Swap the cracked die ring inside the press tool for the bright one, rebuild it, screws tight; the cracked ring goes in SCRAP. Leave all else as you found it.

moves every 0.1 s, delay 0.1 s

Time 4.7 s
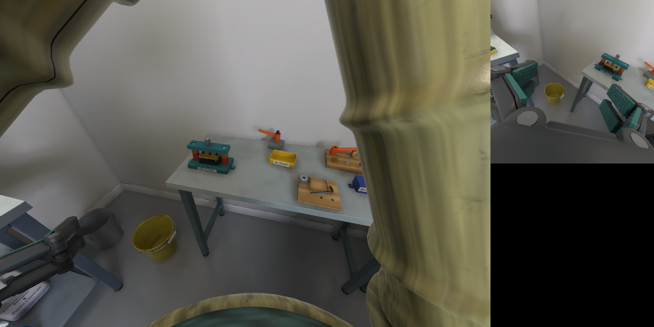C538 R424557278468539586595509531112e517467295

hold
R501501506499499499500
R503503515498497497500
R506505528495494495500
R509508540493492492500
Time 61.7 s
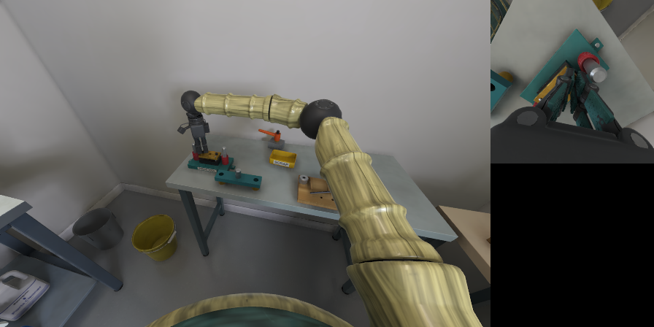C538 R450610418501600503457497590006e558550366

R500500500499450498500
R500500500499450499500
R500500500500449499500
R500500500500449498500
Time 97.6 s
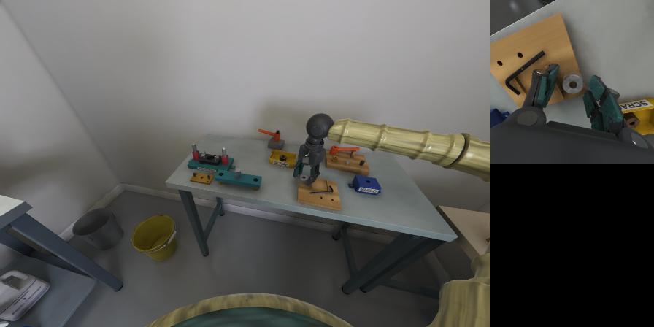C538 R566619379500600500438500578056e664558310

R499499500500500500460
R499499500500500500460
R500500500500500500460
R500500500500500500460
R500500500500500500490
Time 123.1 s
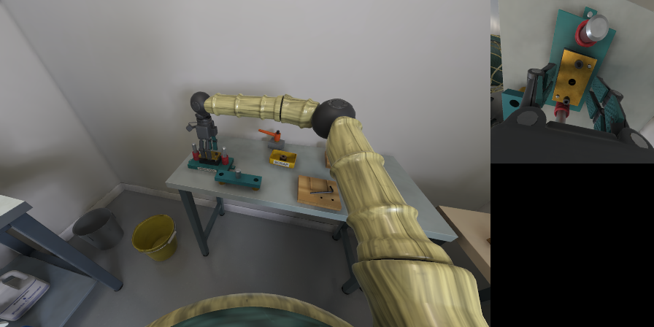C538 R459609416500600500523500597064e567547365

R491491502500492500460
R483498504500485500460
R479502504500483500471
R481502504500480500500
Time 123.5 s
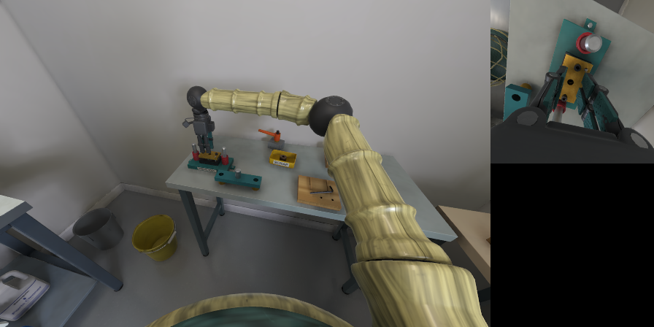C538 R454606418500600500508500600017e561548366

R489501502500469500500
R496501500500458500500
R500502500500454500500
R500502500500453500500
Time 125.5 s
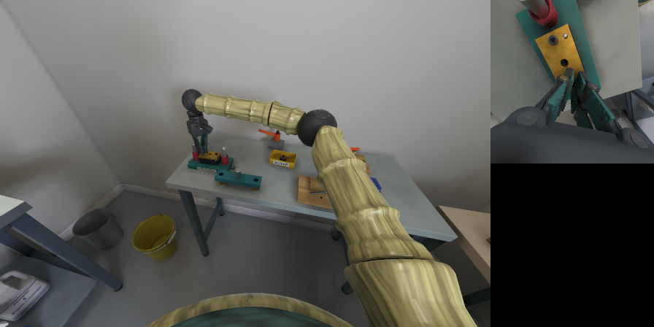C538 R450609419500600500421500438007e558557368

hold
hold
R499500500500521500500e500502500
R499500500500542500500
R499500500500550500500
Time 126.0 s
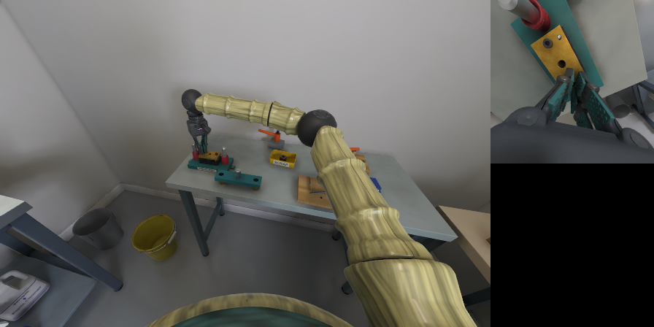C538 R450609419500600500406500465007e558557368

R499500499500551500500
R499500499500550500500
R499500499500550500500
R499500499500551500500
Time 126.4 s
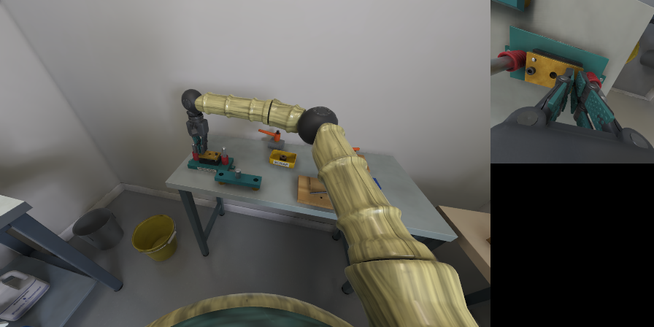C538 R450609419500600500408500540007e558554367

R499500499500551500500e501497499
R499500499500550500500
R499500499500550500500
R499500499500550500500
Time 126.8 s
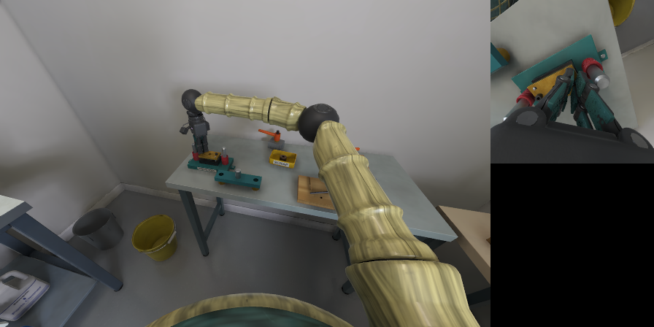C538 R450609419500600500462500592007e558552367

R499500499500550500500
R499500499500551500500
R499500499500551500500
R499500499500550500500
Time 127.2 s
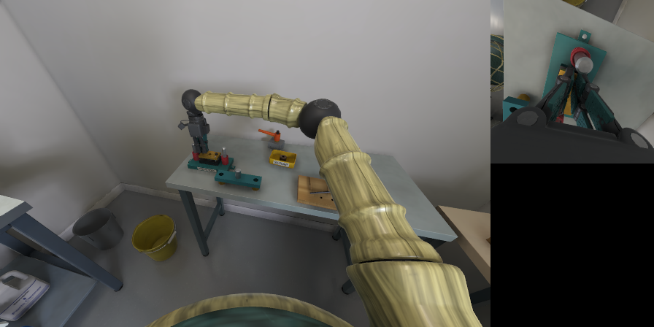C538 R450609419500600500537500593007e557548366

R499500499500550500500e498494499
R499500499500551500500
R499500500500551500500
R499500500500551500500
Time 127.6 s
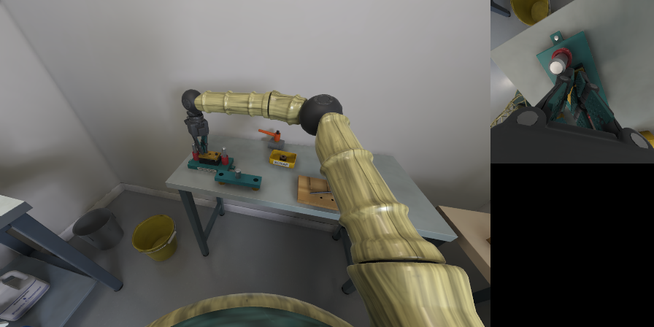C538 R450609419500600500591500542007e557545365

R499500500500550500500
R499500500500550500500
R499500500501551500500
R499500500501550500500e498491497
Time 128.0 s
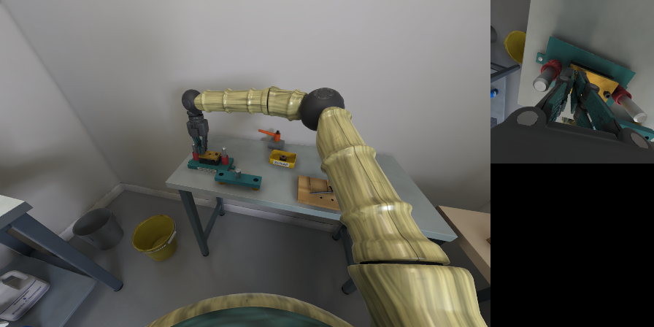C538 R450609419500600500591500458007e556540364

R499500500500551500500
R499500500500552500500
R499500500500553500500
R499500500500551500500
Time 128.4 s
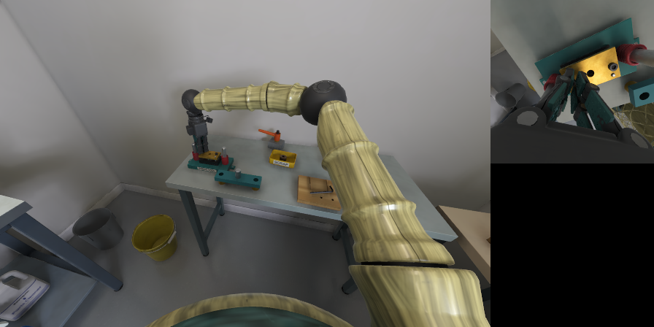C538 R450609419500600500542500409007e554535362

R499500500500533500500
hold
hold
hold
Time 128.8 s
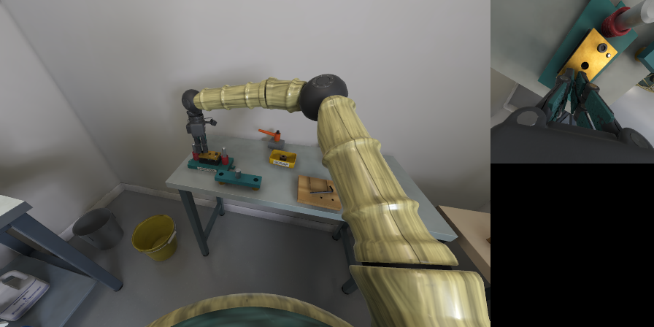C538 R450609419500600500514500401007e553532361

R499500500500500500507
hold
hold
hold
R500500500500489500500
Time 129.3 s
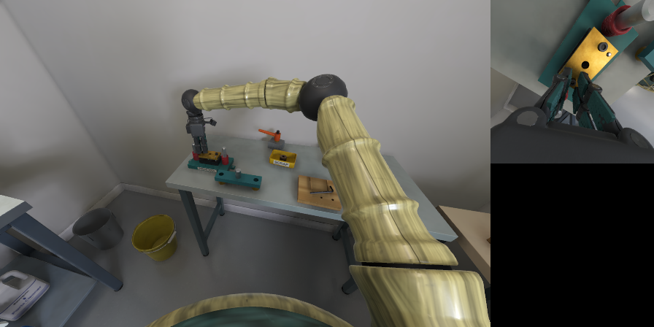C538 R450609419500600499514499401014e553532361

R500499500500468500500
R500500500500453500500
R499500499500448500500
R499499498501447500500
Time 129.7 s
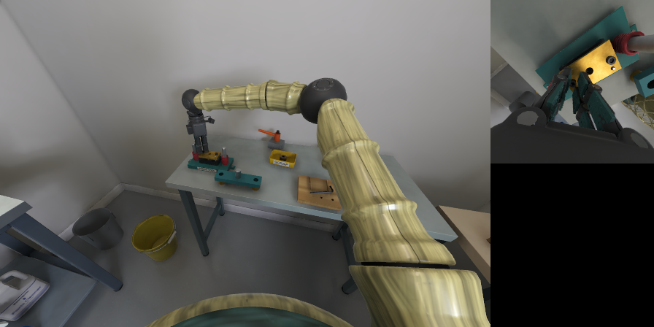C538 R450609419500600499561499421014e554537362

R500500499500449500500
R501500500500450500500e504515505
R500500500500449500500
R499500500500449500500
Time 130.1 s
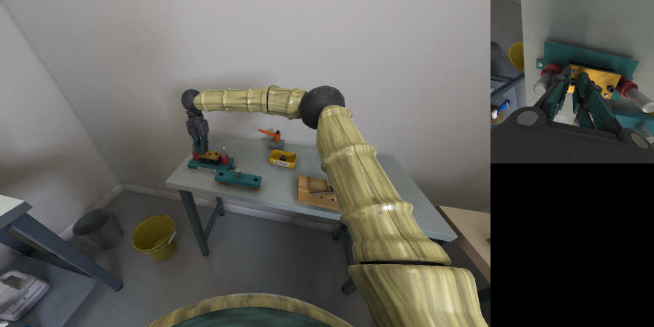C538 R450609418500600500599500487014e556542364

R500500500500450500500
R500500500500450500500
R500500500500450500500
R500499500500450500500
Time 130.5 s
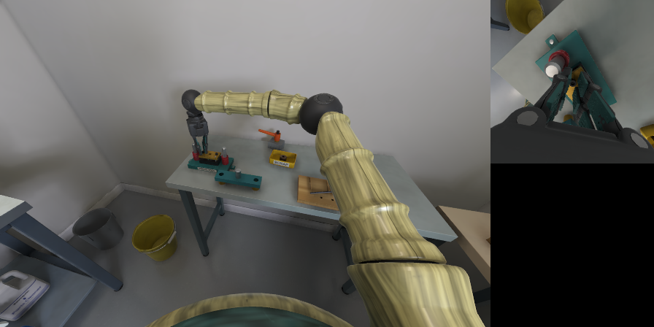C538 R450609419500600500580500560014e557546365

R499500499500450500500
R499500500500450500500
R500500500500450500500
R500500499500450500500
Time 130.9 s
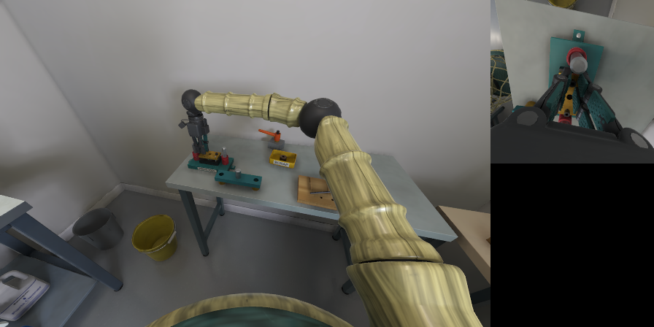C538 R450609419500600500507500600014e557549366

R500500499500450500500e502510502
R500500500500450500500
R500500500500450500500
R499499499500450500500
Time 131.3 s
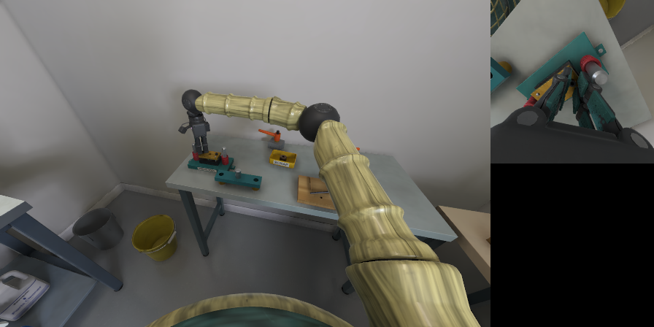C538 R450609418500600500444500583014e558553367

R499500500500450500500
R500500500500450500500
R500500500500450500500
R500500500500450500500e501508501
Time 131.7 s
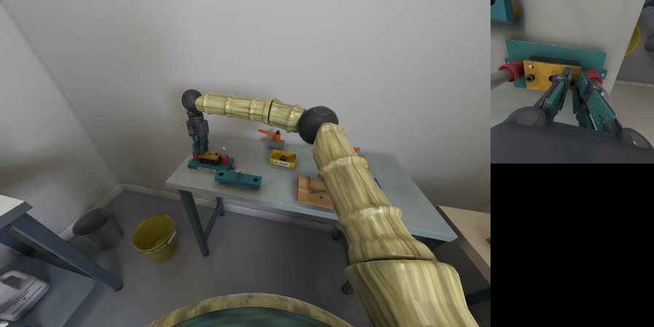C538 R450609418500600500402500520014e558555367

R500500500500449500500
R500500500500450500500
R500500499500458500500
R499500499501477500500
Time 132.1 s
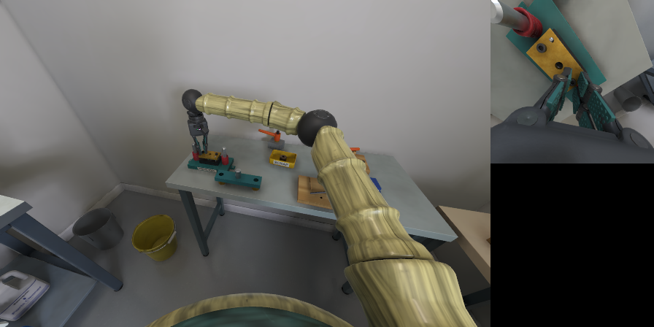C538 R450609419500600499415500448014e558558368

hold
hold
R499500500500500499494
hold
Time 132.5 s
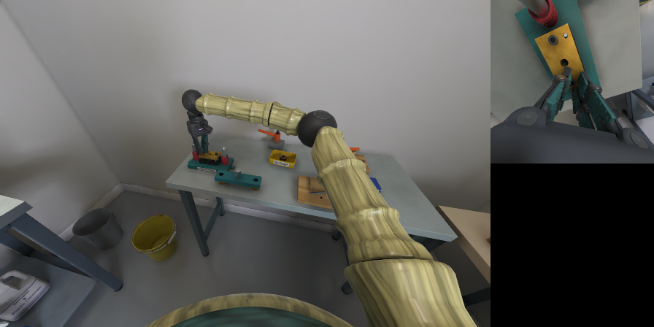C538 R450609419500600500422500438014e558558368

hold
hold
R500500500500509501500
R500500500500528501500
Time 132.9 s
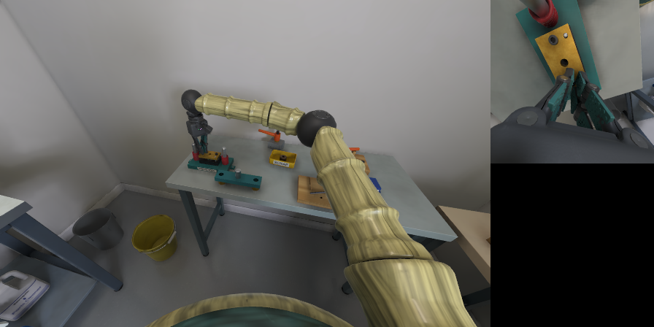C538 R450609419500600500421500439007e558558368

R500500500500544500500
R499500499500550500500e499498500
R499500499500550500500
R499500499500550500500
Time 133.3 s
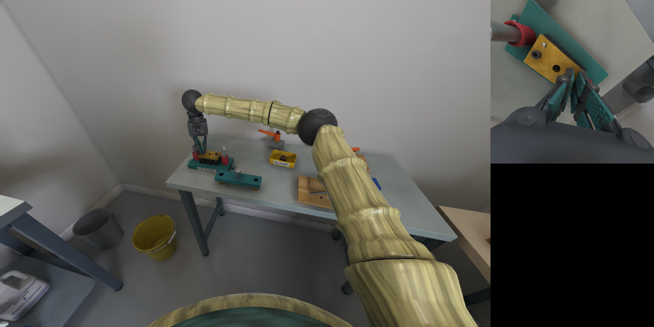C538 R450609419500600500400500500007e558556367

R499500499500550500500
R499500499500550500500
R499500499500550500500
R499500499500550500500
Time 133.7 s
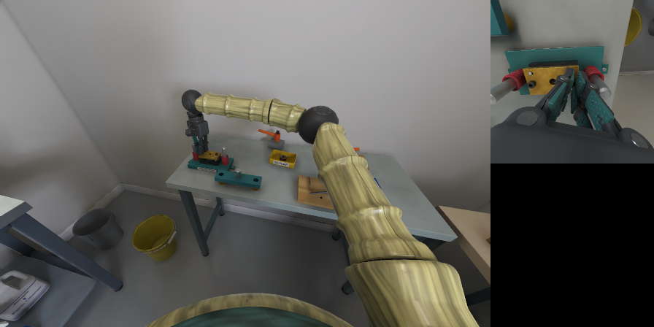C538 R450610419500600500428500569007e558553367

R499500499500550500500
R499500499500550500500e500497499
R499500499500549501500
R499500499500549501500
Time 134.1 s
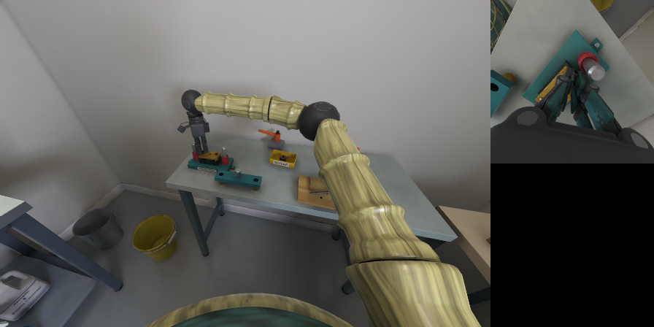C538 R450609419500600500505500600007e558551366

R499500499500550500500
R499500499500550500500
R499500499500550500500
R499500499500550500500
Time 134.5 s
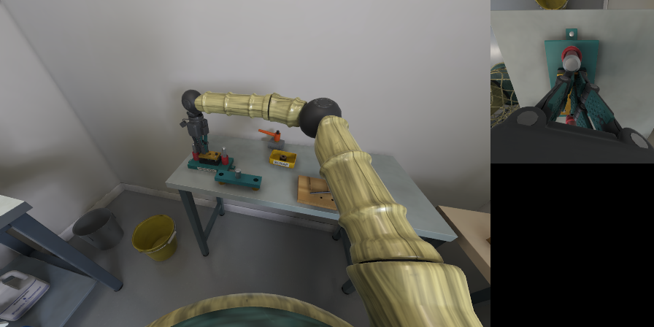C538 R450610419500600500566500575007e557547365

R499500499500551500500
R499500499500550500500
R499500499500550501500
R499500499500550500500e499494498
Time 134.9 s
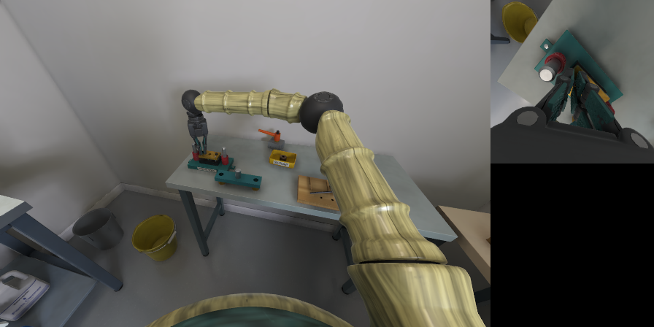C538 R450610419500600500600500499007e556542364

R499500500500550500500
R498500500500550500500
R498500500500552500500
R499500500500553500500
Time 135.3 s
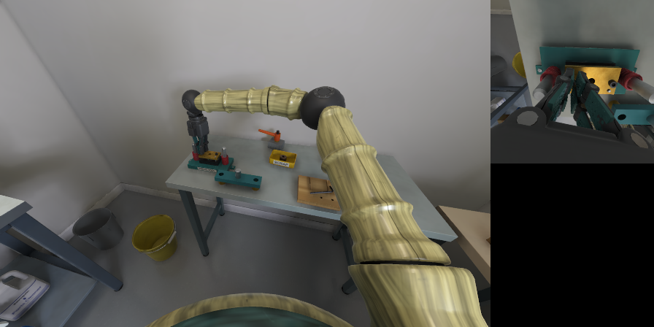C538 R450610419500600500577500436007e555538363

R499500500501553500500
R499500500501546500500
R499500500500525500500
R499500500500508500500
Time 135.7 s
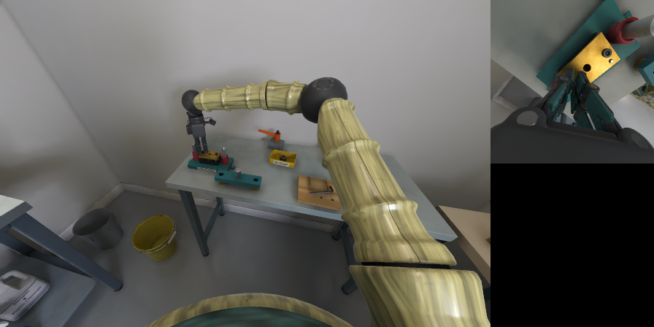C538 R450610419500600500515500401007e554533361

R499500500500501500500
hold
R499500500500499500507
hold
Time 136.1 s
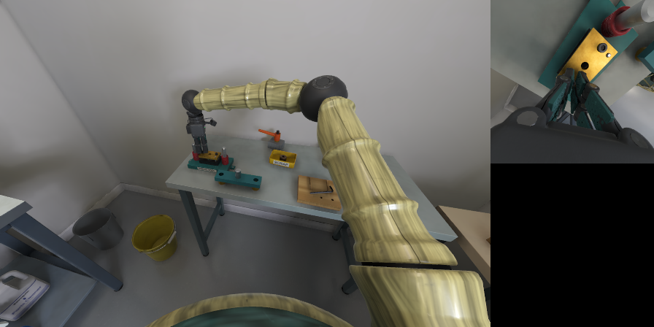C538 R450610418500600500514500401007e553533361

hold
hold
R501499500500493500500
R500499500500473500500
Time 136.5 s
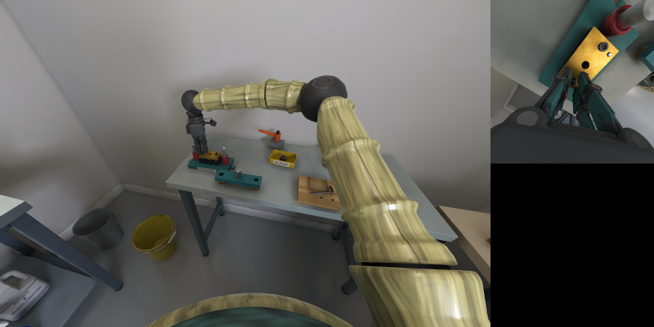C538 R450610418500600500516500401014e554533361

R500499500500455500500
R500499500500448500500
R499499499500447500500
R499500499500449500500
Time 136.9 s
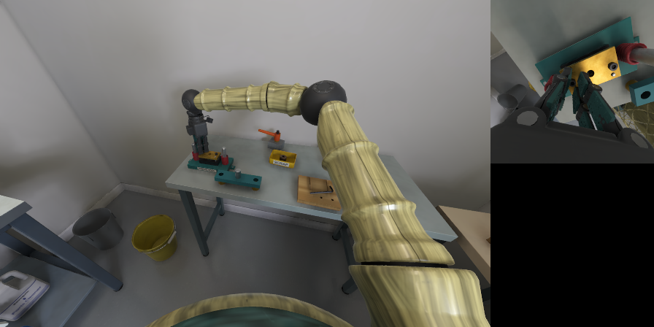C538 R450609418500600500573500432014e555538363

R500500500500450500500e504514504
R500500500500450500500
R500500500500449500500
R500500499500450500500
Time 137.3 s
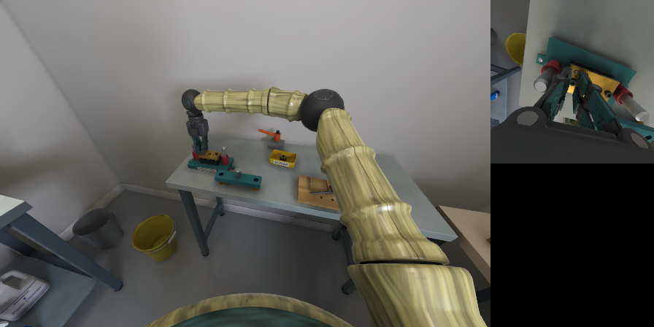C538 R450609419500600500599500512014e557543365

R500500499500450500500
R500500500500450500500
R499499500500450500500
R499500499500450500500
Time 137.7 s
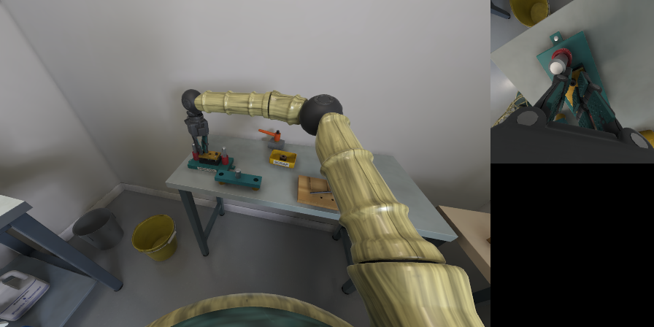C538 R450609418500600500571500571014e557547365

R500500500500450500500
R500500501500450500500
R500500500500449500500e502510502
R500500499500450500500
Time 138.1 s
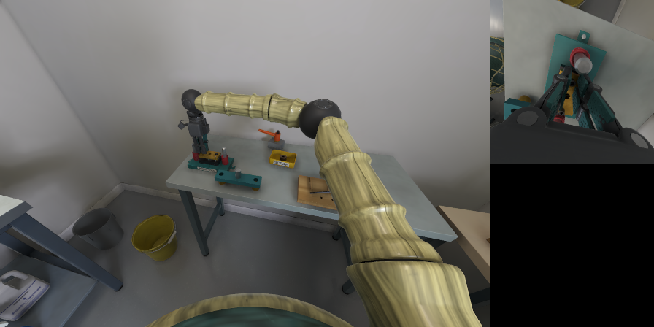C538 R450609418500600500492500600014e558551366

R500500500500450500500
R499499500500450500500
R499500499500450500500
R500501499500450500500
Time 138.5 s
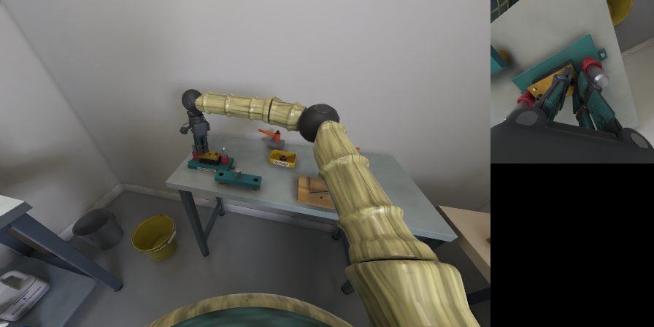C538 R450609419500600500425500566014e558554367

R500500500500449500500
R500500500500450500500e499510502
R499500499500450500500
R500501500500450500500
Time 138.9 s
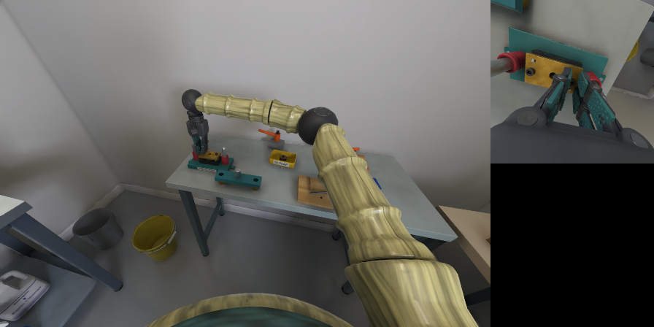C538 R450609419500600500400500505014e558557368

R500500500500450500500
R500500500500455500500
R499500500500473500500
hold
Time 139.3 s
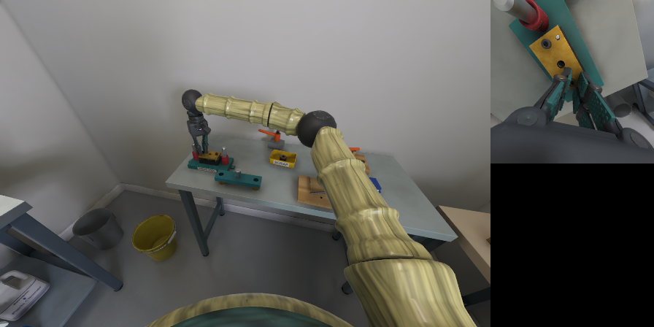C538 R450609419500600499421500439014e558558368

R499500499
R499500499501500500494
hold
hold
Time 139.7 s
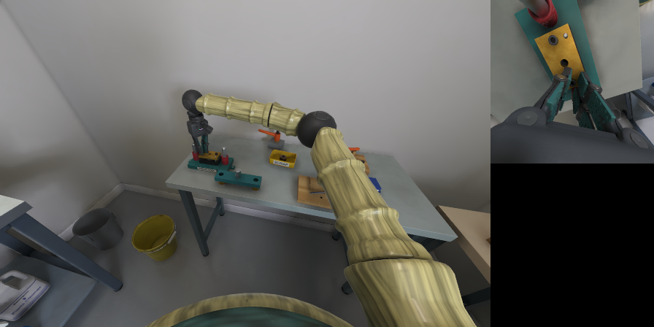C538 R450610419500600500422500438008e558558368

hold
R499499500500505500500
R499499500500524500500
R499499500500542500500
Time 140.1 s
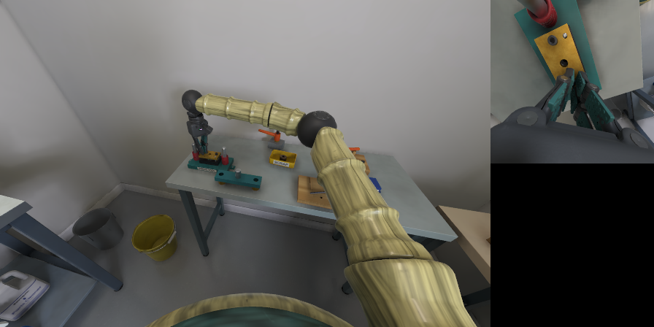C538 R450610419500600500413500451006e558558368

R499499500500549500500
R499499500500551500500e500496499
R499499499500551500500
R499499499500551500500
